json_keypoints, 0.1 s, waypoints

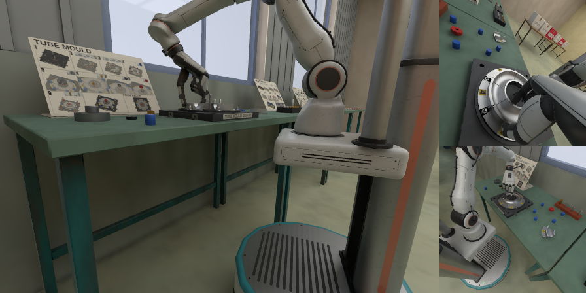R 549 -6 880, 4 5 -100, -81 -58 -6, 30, tips 22 31 177, 23 102 178, 9 64 89, -14 61 79, -31 59 72. Base. Camera 135 793 888, 33 -92 -21, -94 -34 3
{"arm": {"points": [543.9, -11.6, 999.4, 569.2, 8.9, 881.2, 528.3, -20.1, 878.1], "thumb": [22.0, 31.3, 176.6], "index": [22.6, 101.6, 178.1], "middle": [9.3, 64.2, 89.2], "ring": [-14.2, 61.0, 79.3], "little": [-30.9, 59.0, 72.5]}, "base": [0.0, 0.0, 0.000]}

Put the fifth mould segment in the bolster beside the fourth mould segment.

{"arm": {"points": [543.7, -11.8, 999.0, 563.4, 5.0, 880.4, 533.5, -16.2, 878.1], "thumb": [23.0, 31.4, 176.6], "index": [22.6, 100.6, 178.1], "middle": [9.4, 63.8, 89.5], "ring": [-14.5, 60.7, 79.5], "little": [-30.2, 58.5, 73.0]}}
